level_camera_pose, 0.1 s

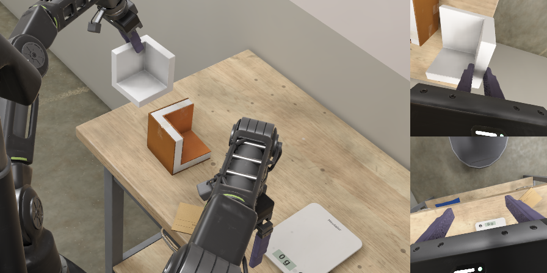R 152 1029 795, 0 100 0, -64 0 77, 110. L -84 1095 1471, 31 90 29, -68 0 73, 22. Camera 1310, 6 69 72, 100 -9 0
R538757449500600500436500577110 L479774618531590529432500573022

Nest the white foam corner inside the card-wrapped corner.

L484765611525591533419501559018
